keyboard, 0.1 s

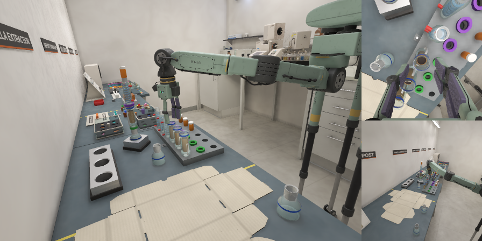R -62 273 762, 0 100 0, 60 0 80, 52. Base. Camera 1200, -3 36 93, 100 8 0

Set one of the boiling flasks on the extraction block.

> d8 r4 s10 z40
